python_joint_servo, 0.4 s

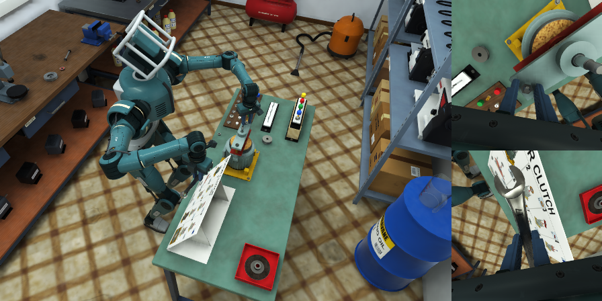R joints 127 64 -109 100 -72 101 -43, 430 -347 1101, 0 0 -100, 98 -20 0, 17. L joints 93 30 -86 87 -87 97 7, 506 133 999, -1 1 -100, -76 -65 1, 26. Torso joints 384. Base. Camera 737 -1047 2150, -18 63 -76, 95 32 4
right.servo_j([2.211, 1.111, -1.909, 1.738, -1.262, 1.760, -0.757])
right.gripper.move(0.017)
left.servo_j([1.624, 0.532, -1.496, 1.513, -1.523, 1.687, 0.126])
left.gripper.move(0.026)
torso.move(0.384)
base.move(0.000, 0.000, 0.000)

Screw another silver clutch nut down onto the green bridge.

right.servo_j([2.210, 1.111, -1.910, 1.740, -1.263, 1.759, -0.756])
right.gripper.move(0.000)
left.servo_j([1.644, 0.536, -1.528, 1.516, -1.505, 1.664, 1.068])
torso.move(0.385)
